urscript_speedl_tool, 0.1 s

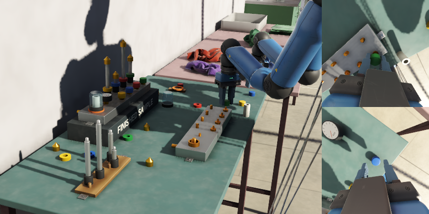R 460 596 1942, -5 99 13, 93 0 37, 47. L 284 578 1629, 0 100 1, 93 0 37, 29. Base. Camera 655, 1 35 94, 100 -3 0

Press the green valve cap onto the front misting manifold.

speedl(in_tool([0.000, 0.000, 0.000, 0.00, 0.00, 0.00]), a=5) # right
rq_move(128) # right
speedl(in_tool([0.000, 0.000, 0.000, 0.00, 0.00, 0.00]), a=5) # left
rq_move(212) # left
set_base([0.000, 0.000, 0.00])
